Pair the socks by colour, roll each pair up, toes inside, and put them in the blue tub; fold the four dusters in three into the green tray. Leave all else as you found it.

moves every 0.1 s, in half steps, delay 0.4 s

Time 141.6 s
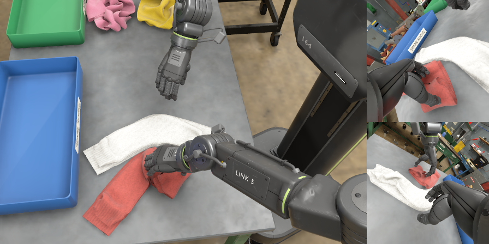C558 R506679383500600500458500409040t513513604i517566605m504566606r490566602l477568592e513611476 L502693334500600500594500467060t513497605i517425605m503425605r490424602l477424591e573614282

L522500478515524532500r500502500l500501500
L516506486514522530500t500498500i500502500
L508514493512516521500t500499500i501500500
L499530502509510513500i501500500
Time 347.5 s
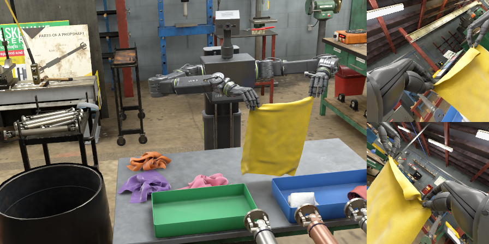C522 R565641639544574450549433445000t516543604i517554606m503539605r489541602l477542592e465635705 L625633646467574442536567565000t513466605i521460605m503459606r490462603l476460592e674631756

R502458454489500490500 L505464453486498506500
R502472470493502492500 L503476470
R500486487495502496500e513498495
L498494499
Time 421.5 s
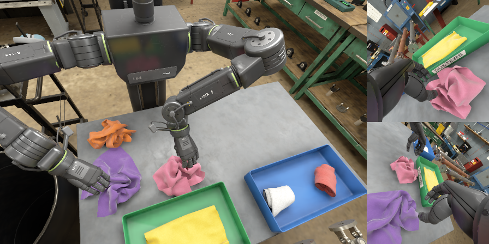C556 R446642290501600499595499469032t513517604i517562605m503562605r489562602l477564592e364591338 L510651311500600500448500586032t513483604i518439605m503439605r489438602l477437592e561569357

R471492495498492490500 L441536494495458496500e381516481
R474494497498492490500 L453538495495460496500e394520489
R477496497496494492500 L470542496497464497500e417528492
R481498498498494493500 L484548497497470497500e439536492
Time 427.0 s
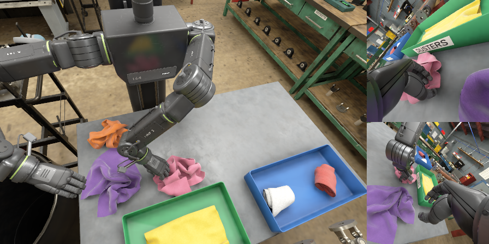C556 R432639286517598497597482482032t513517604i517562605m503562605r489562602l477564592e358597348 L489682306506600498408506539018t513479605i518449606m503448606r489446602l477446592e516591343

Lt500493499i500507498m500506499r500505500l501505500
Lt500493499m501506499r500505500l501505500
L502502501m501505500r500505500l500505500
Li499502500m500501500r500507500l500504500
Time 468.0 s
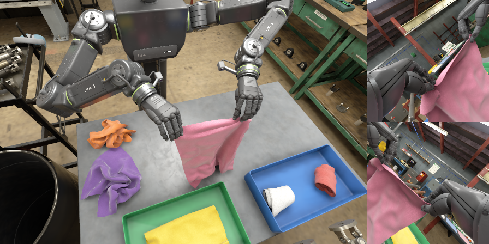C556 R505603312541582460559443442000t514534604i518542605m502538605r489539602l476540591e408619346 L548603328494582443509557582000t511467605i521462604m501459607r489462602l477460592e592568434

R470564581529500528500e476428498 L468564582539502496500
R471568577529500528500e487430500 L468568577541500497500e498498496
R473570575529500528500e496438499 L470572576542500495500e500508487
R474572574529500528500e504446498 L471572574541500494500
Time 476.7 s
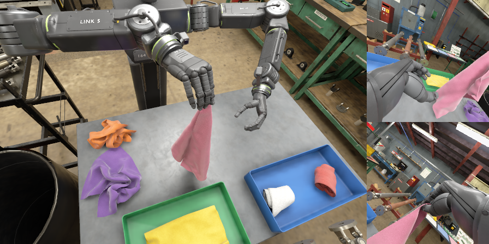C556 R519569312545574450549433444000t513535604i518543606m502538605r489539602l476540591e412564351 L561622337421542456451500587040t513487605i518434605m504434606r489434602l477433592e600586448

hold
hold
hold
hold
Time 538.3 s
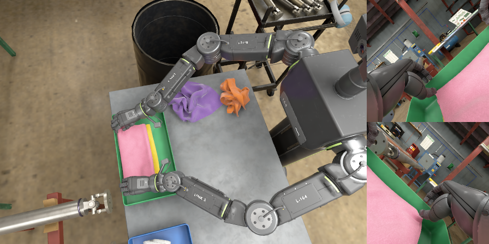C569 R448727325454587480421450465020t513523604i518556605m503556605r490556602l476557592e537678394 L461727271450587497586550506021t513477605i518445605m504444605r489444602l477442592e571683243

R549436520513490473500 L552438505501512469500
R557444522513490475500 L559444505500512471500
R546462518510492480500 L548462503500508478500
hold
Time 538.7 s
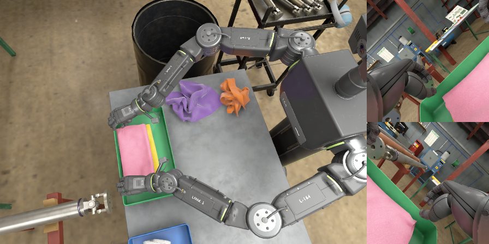C569 R449719326463591483417459462020t513523604i518556605m503556605r490556602l476557592e535665394 L462719271459591498591541505021t513477605i518445605m504444605r489444602l477442592e569673241

L511494502
hold
hold
hold
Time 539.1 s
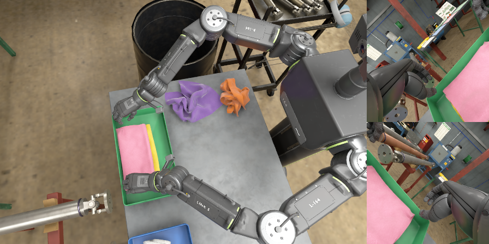C569 R457709330476596488415473455020t513523604i518556605m503556605r490556602l476557592e536651399 L471709271474596500596526499021t513477605i518445605m504444605r489444602l477442592e571662234

hold
L503496499
hold
hold
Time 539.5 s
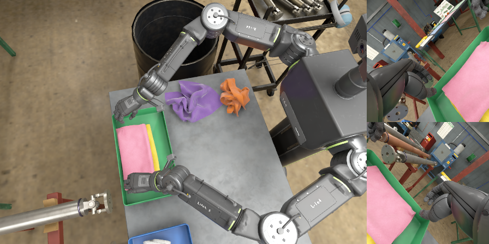C569 R458709330479597489415476454020t513523604i518556605m503556605r490556602l476557592e536650399 L472709271476597500597524498021t513477605i518445605m504444605r489444602l477442592e571662234

hold
R504498500
hold
hold
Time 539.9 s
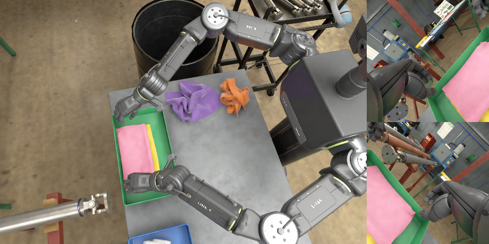C569 R458709330479597489415476454020t513523604i518556605m503556605r490556602l476557592e536650399 L472709271476597500597524498021t513477605i518445605m504444605r489444602l477442592e571661234

R518492521501496498500t500494500i500506500m500506500r500506500l501506500 L524492515501506498500t500505500i500494500m500495500r500495500l500495500
R531484544503492495500 L545484534500514496500t500506500m500494500r500494500l500494500
R547478568505490492500 L566476552500520493500i500495500e515476476
R553474580506488490500e533472571 L576474563498524492500
R561476587506488490500l500501500e542472579 L583476570498528489500
R566476593508486488500 L586478577499530487500
R572480599509484487500 L589480583497532486500
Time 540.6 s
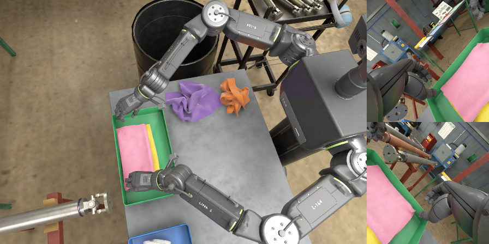C569 R460708333480597489415477452029t513519604i518560605m503560605r490561602l477562592e537649403 L475708273477597501597523496028t513481605i518440605m504440605r489440602l477438592e572661232

R575484605510484485500 L590484589497534486500
R578488607510484485500 L589490595495536485500
R581494607511484483500 L588494597495536485500
R582498605513484484500 L584498599495536485500e477486533
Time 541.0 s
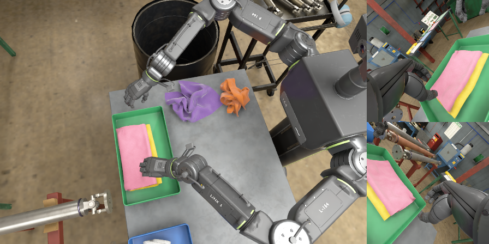C569 R471703349487599492418484444032t513517604i518562605m503562605r490562602l477564592e547644421 L490703287483598503596517478032t513483605i518439605m504438605r489438602l477436592e575655229

R582500605513484484500 L581500600493536486500e475486536
R581500600511484486500 L577502599491536487500e470484547
R579500596511486486500 L570502598493536488500e468486553
R574502588511486486500 L563502591493532488500e469490556
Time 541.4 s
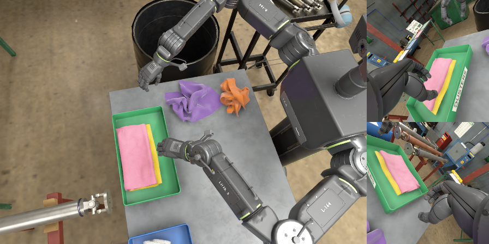C569 R482702366494600496422493437032t513517604i518562605m503562605r490562602l477564592e556645433 L503702301490599503592510461032t513483605i518439605m504438605r489438602l477436592e574654230

R568502582510488488500 L556502583495530490500
R564504574509488489500 L548504576495526490500
R555504562508490491500 L540504566497524491500
R538502541507494493500 L528502544
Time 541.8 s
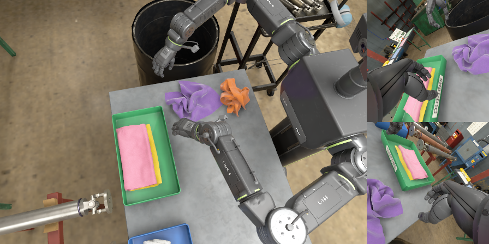C569 R496702384501600503428503431032t513517604i518562605m503562605r490562602l477564592e570650445 L516702318498600500582502443032t513483605i518439605m504438605r489438602l477436592e570651237

R520500520
L507500504500502500500
hold
hold
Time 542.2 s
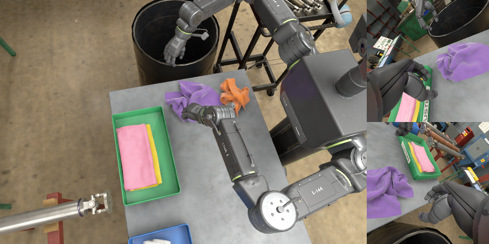C569 R507703397507599508433510426032t513517604i518562605m503562605r490562602l477564592e581656451 L524703332504600496571494430032t513483605i518439605m504438605r489438602l477436592e565650246

hold
hold
L502500497
hold
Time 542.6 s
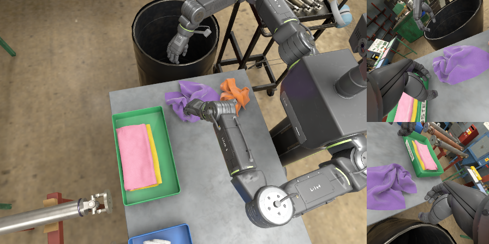C569 R509703400509599510434513426032t513517604i518562605m503562605r490562602l477564592e583657451 L526703335505600495569493428032t513483605i518439605m504438605r489438602l477436592e564650248

hold
R504498498
hold
hold
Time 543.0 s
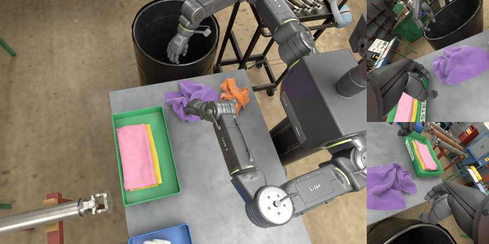C569 R509703400509599510434513426032t513517604i518562605m503562605r490562602l477564592e583657451 L526703335505600495569493428032t513483605i518439605m504438605r489438602l477436592e564650248

R504502498499492502500t500502500i500499500m500499500r500498500l500499500
R502506497497482501500t500507499i500497500m500498500
R503510495496474502500t500502500i500499500m500499500
R503510495496472502500t500507499i500497500m500498500
R503512495496470502500t500497501i500501500m500499500
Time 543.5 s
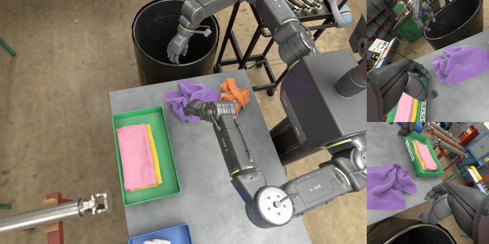C569 R509703400509599510435513425032t513517604i518561605m503562605r490562602l477564592e583657451 L526703335505600495569493428032t513483605i518439605m504438605r489438602l477436592e564650248

R505514496494466501500i500501500m501500500
R505518496494464501500i500501500m500501500
R506520494494462501500
R504522493494460501500
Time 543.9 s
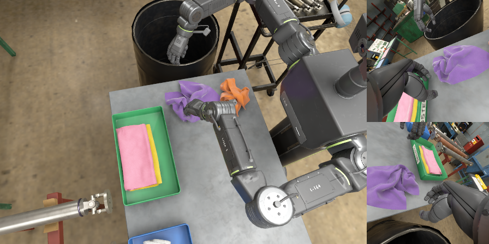C569 R509705399506599509446511417024t513523604i518559605m503560605r490560602l477563592e582656451 L526703335505600495569493428032t513483605i518439605m504438605r489438602l477436592e564650248

R504522493493458503500
R504524493493458503500
R504526493493458503500
R506528494493456503500
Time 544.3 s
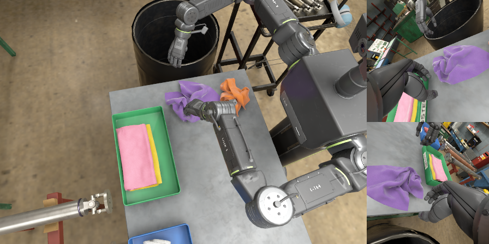C569 R510709399504600507468508406029t513518605i518560605m503560605r490560602l477563592e579656450 L526703335505600495569493428032t513483605i518439605m504438605r489438602l477436592e564650248

R507528493493454503500
R507530493492454502500
R505530492493454500500
R505530492494456498500
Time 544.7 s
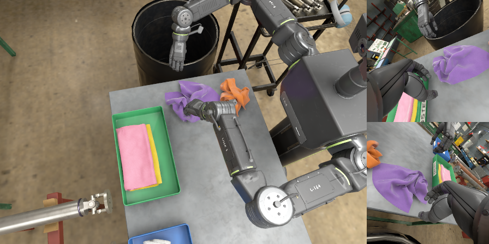C569 R510713398501600504490504401029t513518605i518560605m503560605r490560602l477563592e576655449 L526703335505600495569493428032t513483605i518439605m504438605r489438602l477436592e564650248

R505530492496456500500
R505532492496456500500e454502468
R507532493497456498500e455500466
R507532493497458498500
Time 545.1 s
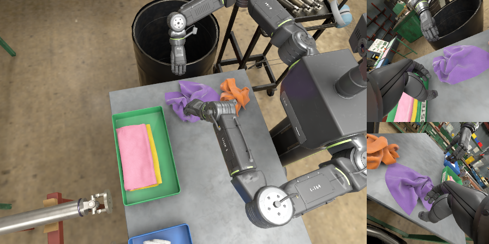C569 R510719397500600499517499402029t513518605i518560605m503560605r490560602l477563592e571656446 L526703335505600495569493428032t513483605i518439605m504438605r489438602l477436592e564650248

R507534493497460498500
R504536493497462498500
R504538493497464498500
R503540495497470501500
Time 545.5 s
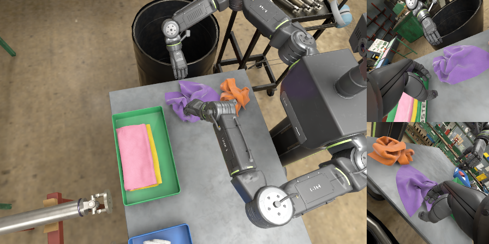C569 R511724395502600497543496410029t513518605i518560605m503560605r490560602l477563592e564656441 L526703335505600495569493428032t513483605i518439605m504438605r489438602l477436592e564650248

R503544495499478502500
R504548498500486500500
R504548498500490500500
R503534499
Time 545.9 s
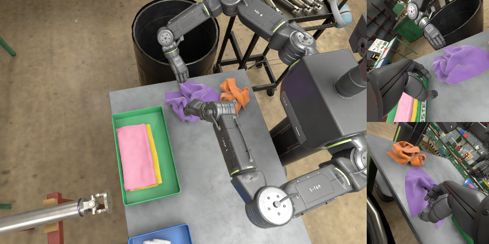C569 R512732394505600494563493423029t513518605i518560605m503560605r490560602l477563592e556659434 L526703335505600495569493428032t513483605i518439605m504438605r489438602l477436592e564650248

hold
hold
hold
hold
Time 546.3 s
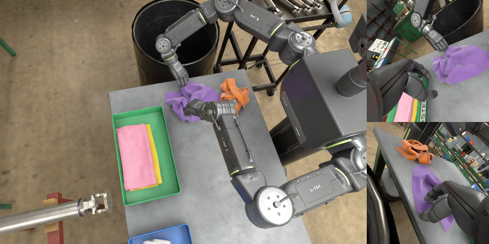C569 R512739394505600494569492428029t513518605i518560605m503560605r490560602l477563592e553662431 L526703335505600495569493428032t513483605i518439605m504438605r489438602l477436592e564650248

hold
R502498497
R500498496
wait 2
R503498499
hold
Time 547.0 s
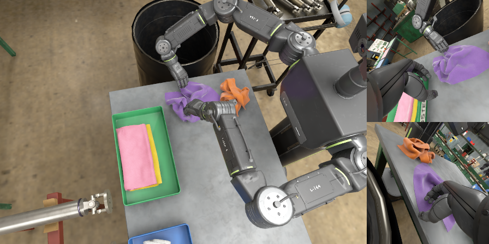C569 R512741394505600494569493428029t513518605i518560605m503560605r490560602l477563592e553663430 L526703335505600495569493428032t513483605i518439605m504438605r489438602l477436592e564650248

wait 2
R503500499
R503502499
R502504497
R502504497
R504504498
R503504499
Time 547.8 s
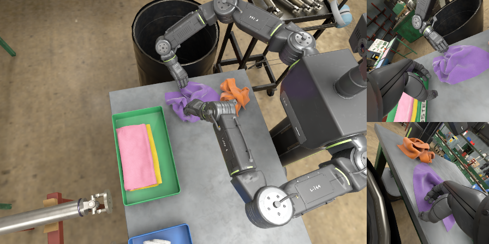C569 R512741394505600494569493428029t513518605i518560605m503560605r490560602l477563592e553663430 L526703335505600495569493428032t513483605i518439605m504438605r489438602l477436592e564650248

hold
Rt500501499
hold
hold
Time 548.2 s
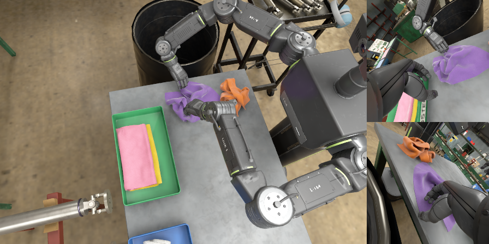C569 R512741394505600494569493428030t513518605i518560605m503560605r490560602l477563592e553664430 L526703334505600495569493428032t513483605i518439605m504438605r489438602l477436592e564650248

hold
Rt500504501i500496500m500495500r500495500l500496500 L501498498
Rt500503501
Rt500504500i500495500m500495500r500495500l500496500
R504504498t500506500i500495500m500495500r500495500l500495500
Rm500495500r500495500l500495500
Ri500495500m500495500r500495500l500494500
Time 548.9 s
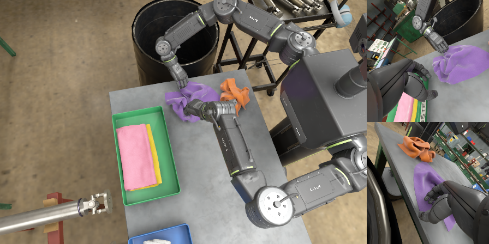C569 R511741394504600495569493428027t513519604i518558605m503558605r490558602l477561592e552664430 L526703334505600495569493428032t513483605i518439605m504438605r489438602l477436592e564650248

Rt500507500i500495500m500495500r500495500l500494500
R504502498t500507499i500495500m500495500r500495500l500494500
Rt500508499i500495500m500495500r500495500l500494500
Rt500508499i500495500m500495500r500495500l500494500
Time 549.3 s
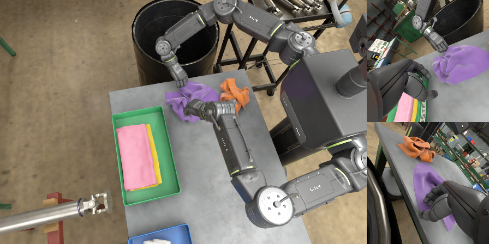C569 R511741394504600495569493428019t513521605i518553605m503552605r490551602l477555592e553664430 L526703335505600495569493428032t513483605i518439605m504438605r489438602l477436592e564650248

Ri500495500m500495500r500495500l500494500
R504502498t500505500i500494499m500494500r500495500l500494499
R503502499t500504500i500494499m500494500r500495500
Rt500505500
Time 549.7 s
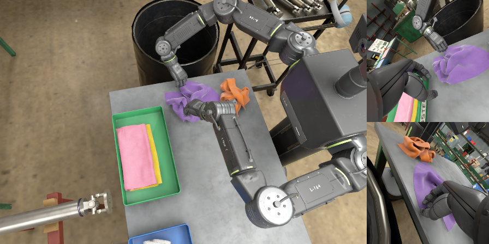C569 R511742394505600495569493428006t513527605i518547606m503546606r490545602l477547592e553664430 L526703335505600495569493428032t513483605i518439605m504438605r489438602l477436592e564650248

R503504499t500506500
Rt500507500
R503504499t500508499
Rt500508497i499496498m500499499
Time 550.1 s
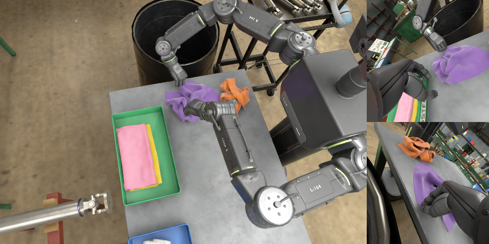C569 R512742394505600494569493428000t513532605i518540605m503538606r490539603l476541591e552664430 L526703334505600495569493428032t513483605i518439605m504438605r489438602l477436592e564650248

R503504499t501515495i499492497m501497498
Rt502521492i498489495m501495497
R504502498t502521492
hold
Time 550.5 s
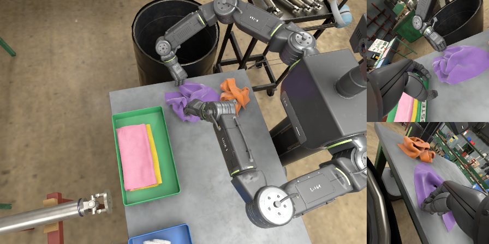C569 R511741394505600494569493428000t512534606i518541605m503538606r490538603l476540591e553664430 L526703335505600495569493428032t513483605i518439605m504438605r489438602l477436592e564650248

hold
R503502499
hold
R503504499
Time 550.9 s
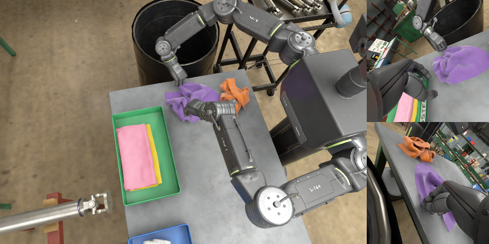C569 R511742394505600494569493428000t512538605i520540605m504537605r490538603l476540591e553664430 L526703334505600495569493428032t513483605i518439605m504438605r489438602l477436592e564650248

hold
hold
R503502499
hold
R503504499
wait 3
R502488497503504499500
R503470495503508499500
R504450491501514498500
R504440486500518500500t502517493
R505436482498524499500
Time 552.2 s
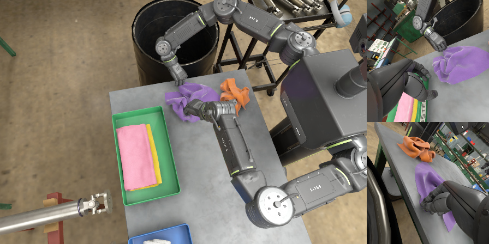C569 R512742394505600494569493428000t512538605i520540605m504537605r490538603l476540591e553664430 L526703334505600495569493428032t513483605i518439605m504438605r489438602l477436592e564650248

R505436477498528499500
R505442474497528498500t500498500i497501500m499504500r500504500l501503500
R503452476497524498500
R504468483498516499500
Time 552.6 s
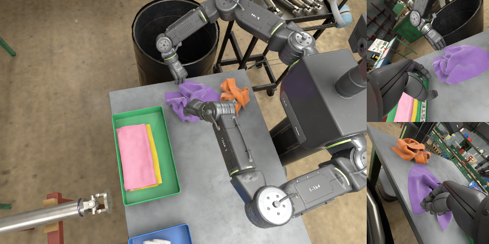C569 R512735393505600495564493423000t512539605i520540605m504537605r490538603l476540591e555661433 L526703335505600495569493428032t513483605i518439605m504438605r489438602l477436592e564650248

Rt500502499i499497499
Rt501503499
hold
Rt500502499i500497499
